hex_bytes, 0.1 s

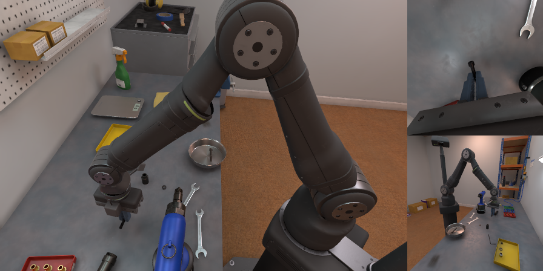R -181 634 344, 0 100 0, 98 0 -19, 6. Camera 697, 5 66 75, 100 -7 0

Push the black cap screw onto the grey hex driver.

8008017FA800800800FEF
